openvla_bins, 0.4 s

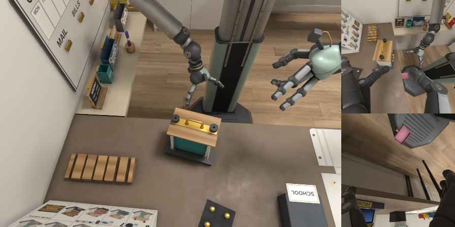R 163 -88 1053, 31 77 56, 83 -50 24, 126, tips 0 -96 131, 23 95 133, 0 94 133, -23 95 133. L 298 -111 602, -66 18 73, 30 -82 48, 44, tips 0 35 145, 23 -102 129, 0 -27 146, -23 -102 129. Base. Camera 1661, -3 -51 -86

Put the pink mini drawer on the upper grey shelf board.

136 135 167 124 99 76 255 128 128 128 128 128 128 128 128 128 128 128 128 128 128 128 128 128 128 82 128 126 129 128 127 127 128 121 130 128 126 127 128 128 128
